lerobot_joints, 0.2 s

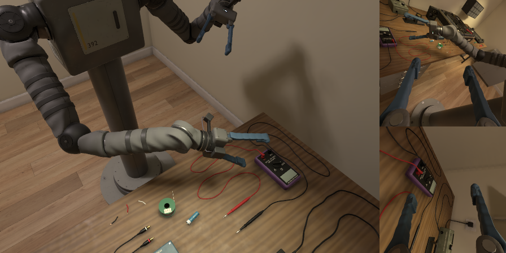R joints 47 7 -54 75 -141 38 71, 688 166 140, 55 75 -37, 22 30 93, 124. L joints -13 36 51 137 -104 108 -41, 340 308 311, 51 -77 -38, -67 -63 39, 101. Camera 924 -290 798, -51 42 -75, 64 77 -1
{"right_j1.pos": 46.5, "right_j2.pos": 6.6, "right_j3.pos": -53.5, "right_j4.pos": 75.0, "right_j5.pos": -141.4, "right_j6.pos": 37.9, "right_j7.pos": 71.1, "right_grip.pos": 100, "left_j1.pos": -13.4, "left_j2.pos": 35.9, "left_j3.pos": 51.0, "left_j4.pos": 137.5, "left_j5.pos": -104.4, "left_j6.pos": 107.7, "left_j7.pos": -40.8, "left_grip.pos": 81}

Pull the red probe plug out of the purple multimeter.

{"right_j1.pos": 46.5, "right_j2.pos": 6.6, "right_j3.pos": -53.5, "right_j4.pos": 75.0, "right_j5.pos": -141.2, "right_j6.pos": 37.8, "right_j7.pos": 70.9, "right_grip.pos": 100, "left_j1.pos": -8.7, "left_j2.pos": 38.8, "left_j3.pos": 38.3, "left_j4.pos": 136.7, "left_j5.pos": -116.0, "left_j6.pos": 100.7, "left_j7.pos": -34.1, "left_grip.pos": 63}
